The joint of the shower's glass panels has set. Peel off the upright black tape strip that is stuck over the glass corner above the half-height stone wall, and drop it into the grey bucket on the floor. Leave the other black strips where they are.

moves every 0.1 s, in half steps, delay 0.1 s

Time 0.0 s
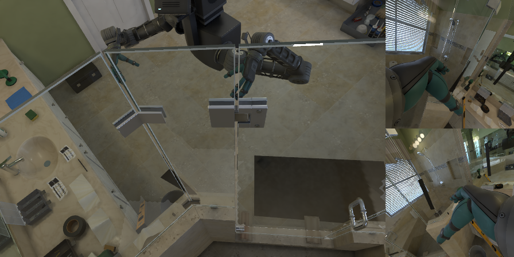C561 R389754470570555455452490413096t515488623i521606624m504606625r487607622e362797575 L511734422421556474480516597096t515512623i521394624m504394625r487393622e599784471

hold
B500501503
B500502511
B500503523
B500505535
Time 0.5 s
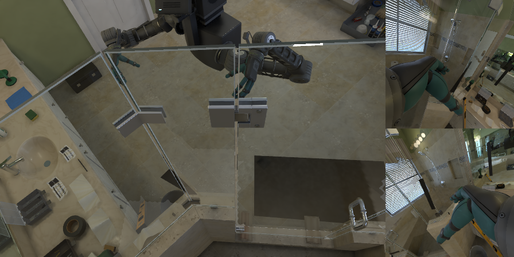C561 R391754467571555457454490412096t515488623i521606624m504606625r487607622e361797573 L514734422422556473478516596096t515512623i521394624m504394625r487393622e600784472

B500508545
B501509554
B501510562
B501511568
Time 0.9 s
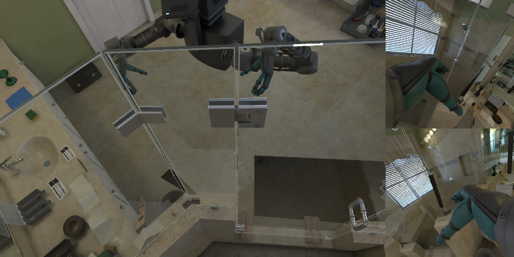C561 R405754452577555468468490406096t515488623i521606624m504606625r487607622e361797555 L533734425426556462464516592096t515512623i521394624m504394625r487393622e610784485

B503513573
B504513577
B504513579
B504512578
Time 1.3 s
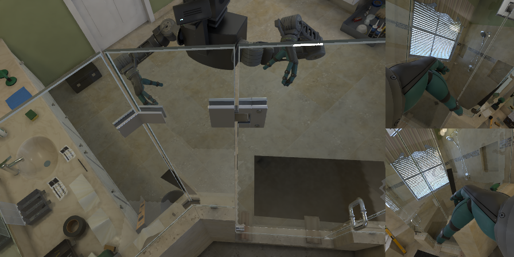C561 R431754431582555486490490401096t515488623i521606624m504606625r487607622e364797522 L562734433437556446444516582096t515512623i521394624m504394625r487393622e623784508

B505512576
B506511572
B506509567
B505508560
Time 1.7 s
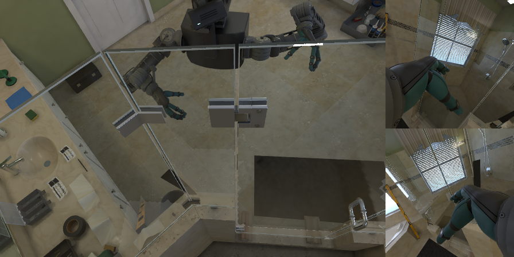C561 R463754414583555506514490402096t515488623i521606624m504606625r487607622e378797482 L589734449452556432426516565096t515512623i521394624m504394625r487393622e630784540

B505507552
B505505543
B503504533
B502503521
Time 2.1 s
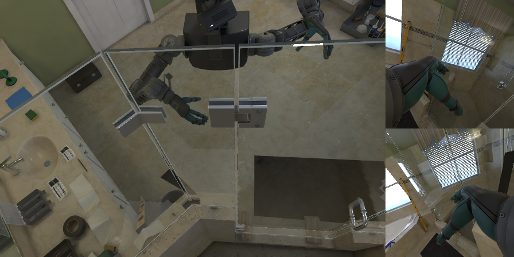C561 R481754408582555518528490404096t515488623i521606624m504606625r487607622e387797464 L601734460462556426418516555096t515512623i521394624m504394625r487393622e630784556

B501501509
hold
hold
hold
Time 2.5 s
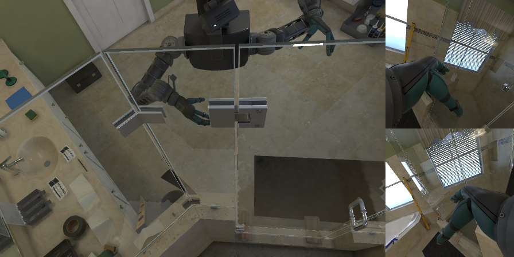C561 R483754408581555519529490405096t515488623i521606624m504606625r487607622e389797462 L603734461463556426417516553096t515512623i521394624m504394625r487393622e629784558

hold
hold
Ri499500500m500496500
Ri497500500m500476497r500484501
Ri496500500m501449480r500456492
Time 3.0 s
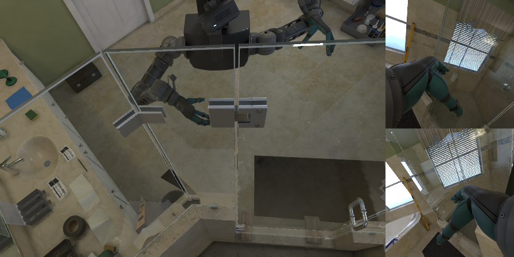C561 R483754408581555519529490405096t515488623i520606624m504599625r487603622e389797462 L603734461463556426417516553096t515512623i521394624m504394625r487393622e629784558

Ri495500500m502445456r502438465
Rm502466456r503452448
Rm501488473r502478457
hold
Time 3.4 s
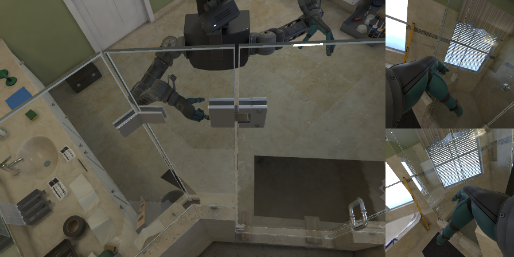C561 R483754408581555519529490405073t515488623i515605624m506545581r490540580e389797462 L603734461463556426417516553096t515512623i521394624m504394625r487393622e629784558

Rm500499495r500499494
Rr500501496
hold
hold
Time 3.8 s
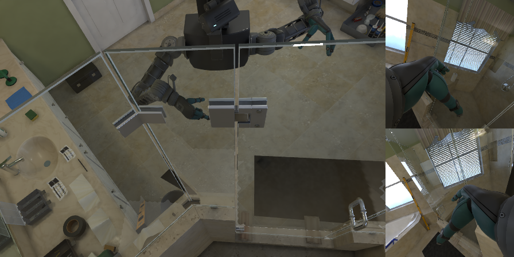C561 R483754408581555519529490405072t515488623i515605624m506544574r490540567e389797462 L603734461463556426417516553096t515512623i521394624m504394625r487393622e629784558

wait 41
R502498501503502497500
R504498499506502494500
R507498498510502491500e497502503
R507496498515504488500
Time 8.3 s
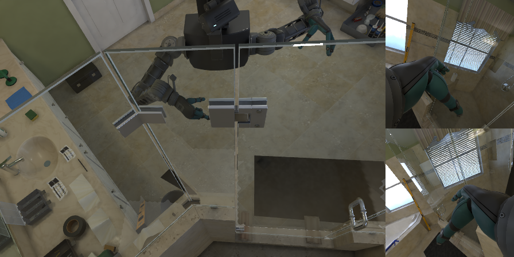C561 R484753408583553519528491404072t515488623i515605624m506544574r490540566e389798462 L603734461463556426417516553096t515512623i521394624m504394625r487393622e629784558

R507494498518506485500e494500504
R509494497521506482500
R511492498523506480500e494502504
R512492496527508477500e491502508
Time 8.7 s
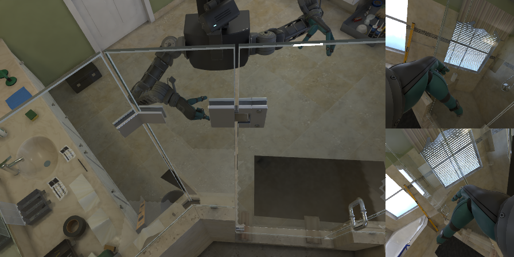C561 R486752408589541522524501403072t515488623i515605624m506544574r490540566e388798463 L603734461463556426417516553096t515512623i521394624m504394625r487393622e629784558

R510490495532508475500e491502508
R511490493536508470500e493504508
R510490491540510469500e493504508
R508490490543510466500e493504508
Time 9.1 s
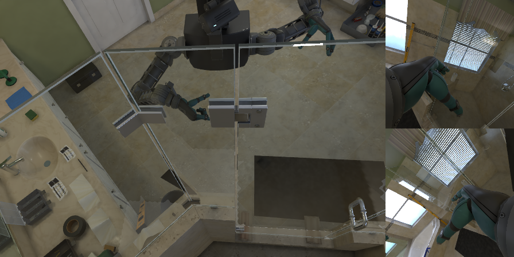C561 R489748406596513523520522404072t515488623i515605624m506544574r490540566e386798465 L603734461463556426417516553096t515512623i521394624m504394625r487393622e629783558

R506490487546508463500e490504509
R505492485551508462500e490504509
R501492484553508461500e490504509
R498496480556506458500e490506511
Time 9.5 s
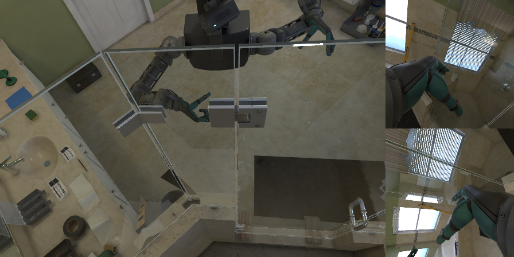C561 R490745403597479516524549416072t515488623i515605624m506544574r490540566e385799466 L603734461463556426417516553096t515512623i521394624m504394625r487393622e629784558

R495498477560506455500e489506513
R492500474562506453500e489504513
R488504473565504452500e489506513
R485508470567502451500e490504511
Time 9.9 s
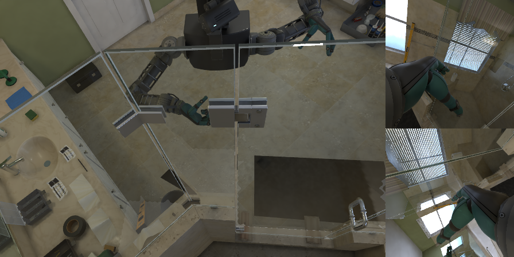C561 R489743398586448498539568438072t515488623i515605624m506544574r490540566e383800468 L603734461463556426417516553096t515512623i521394624m504394625r487393622e629783558

R481512468568502449500e489504513
R479518468569500447500e489504513
R477524467571498446500e489504513
R474528466572498444500e489502513
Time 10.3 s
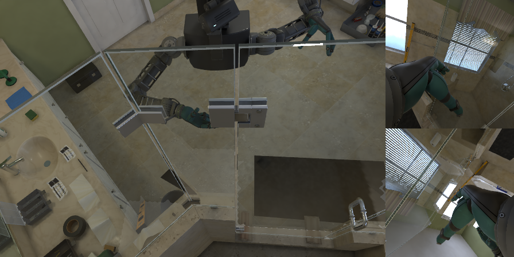C561 R483746389557428460571568479072t515488623i515605624m506544574r490540566e380801472 L603734461463556426417516553096t515512623i521394624m504394625r487393622e629784558

R473534468570498441500e489502515
R472540470569498439500e489504515
R470542471567496438500
R468546475565494438500
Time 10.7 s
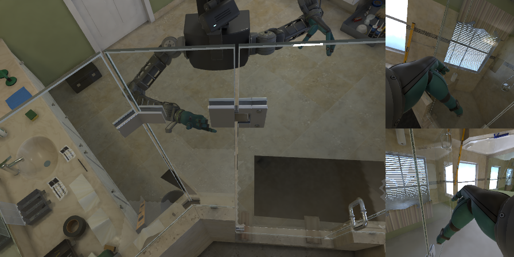C561 R476753381530437429592538505072t515488623i515605624m506544574r490540566e379802474 L603734461463556426417516553096t515512623i521394624m504394625r487393622e629784558

R468550476564496437500e489500515
R469552479560496436500e489498513
R468550481556496434500e489500513
R468552483554496434500e489498513
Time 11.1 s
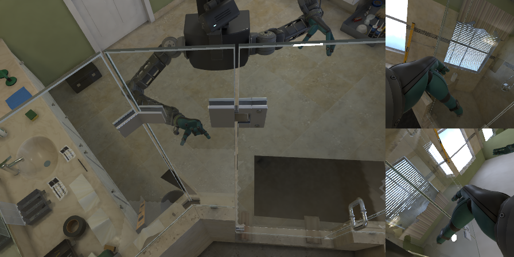C561 R469764375510467406598486515072t515488623i515605624m506544574r490540566e376802477 L603734461463556426417516553096t515512623i521394624m504394625r487393622e629783558

R467550485552498433500e491500514
R467550487548498434500e491502514
R465552490543500436500e491502514
R467548493538502437500e492500512
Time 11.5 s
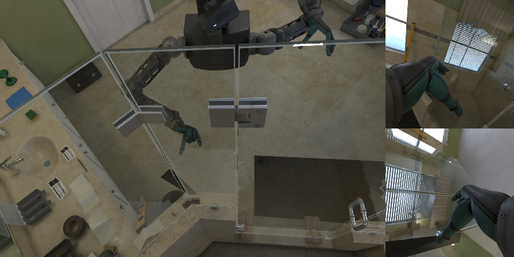C561 R460778371505505400573432500072t515488623i515605624m506544574r490540566e374803481 L603734461463556426417516553096t515512623i521394624m504394625r487393622e629784558

R468544495536502438500e492500512
R466544495531502441500e492500512
R465542497527504444500e494500511
R468540500524506447500e494500511
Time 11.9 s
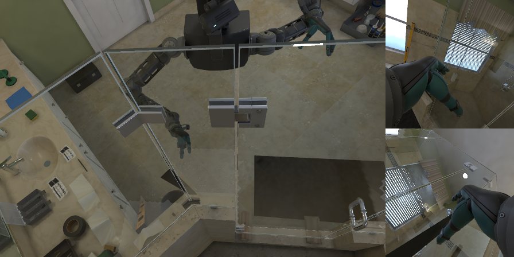C561 R453789370511526404535409479072t515488623i515605624m506544574r490540566e372803484 L603734461463556426417516553096t515512623i521394624m504394625r487393622e629783558

R468538500521506450500e495500509
R468534500518506453500e495500509
R470530502515506456500e495500509
R473528504512506460500e496500507
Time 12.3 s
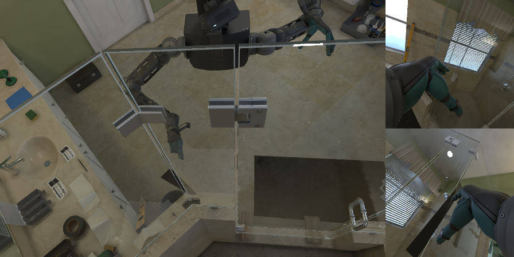C561 R446797370519535408499407465072t515488623i515605624m506544574r490540566e371803486 L603734461463556426417516553096t515512623i521394624m504394625r487393622e629784558

R473524504510508465500e496498505
R476522502508508469500e496498505
R480518504507506473500e498500506
R482516502505504479500e498502506
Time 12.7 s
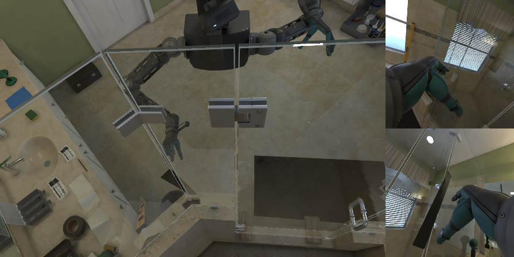C561 R441802371523535409476412460072t515488623i515605624m506544574r490540566e370802487 L603734461463556426417516553096t515512623i521394624m504394625r487393622e629783558

R486512504504504482500e499502504
R489510502503504486500e499500502
R493506502503502491500e500498500
R496504501501502496500
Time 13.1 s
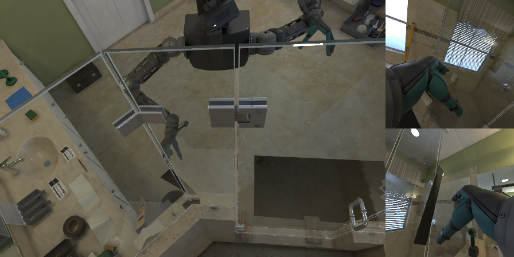C561 R438805372526534410461418458072t515488623i515605624m506544574r490540566e370802488 L603734461463556426417516553096t515512623i521394624m504394625r487393622e629783558

hold
hold
hold
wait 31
R502502494500500494500t500504501i500492501
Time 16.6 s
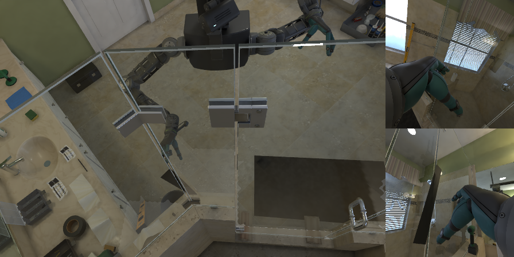C561 R438805372525534410460418458072t515488623i515605624m506544574r490540566e370803488 L603734461463556426417516553096t515512623i521394624m504394625r487393622e629784558

R503506486501502485500t500512501i500483498
R506512475501504477500t500511501i500484496
R509518467500504468500t500512499i500485487
R511520461500504464500t500510494i501487485
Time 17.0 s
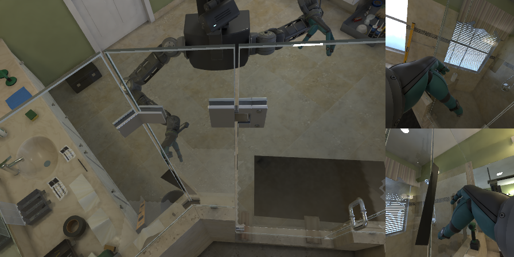C561 R439806369528532409452423458054t515498624i515589622m506544574r490540566e372805486 L603734461463556426417516553096t515512623i521394624m504394625r487393622e629784558

R511522461500506462500t500512487i501489489e538530469
R512520460500506462500t500511484i501490495
R512520460500506462500t501511488i501491499
R513520460502506463500t501512494i501495500
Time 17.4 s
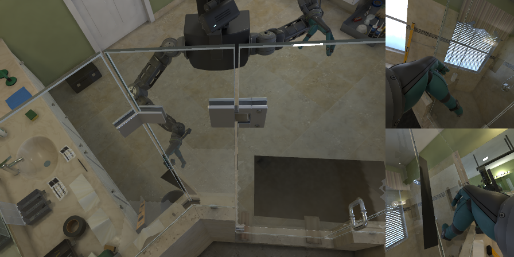C561 R441810361532523408431439461032t516512613i516574608m506544574r490540566e381812479 L603734461463556426417516553096t515512623i521394624m504394625r487393622e630784558

R513522462502506463500t501511498i500495500
R512520460500506462500t501509499i500498500
R512520460500506462500t500501499i501494498m500500499r500500499e558538484
R513520460500506462500t500498500i500497500m500500501r501500500e570548492
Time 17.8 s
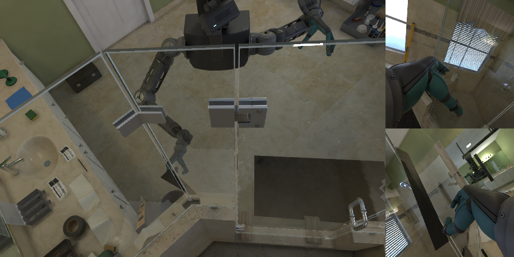C561 R444814352534514407415462463015t517526607i517567608m506544574r490540566e391819474 L603734461463556426417516553096t515512623i521394624m504394625r487393622e630784558

R513522462500506462500t500501500m500500501e575550496
R510520463502506463500m500500501e574540493
R510518465501504466500t501504500e568530491
R509514473500504475500t501507497i502493496m500500498r499500499e553518493
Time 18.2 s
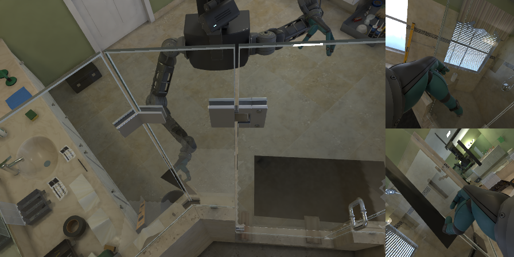C561 R446818343533504406407488467013t517527607i517565608m506544574r491540566e407829472 L603734461463556426417516553096t515512623i521394624m504394625r487393622e629784558

R505510485501502484500t500502500i500500499m501500500r499500500e537512496
R501502492i500501500m500500501
Rm500500501
R500500500
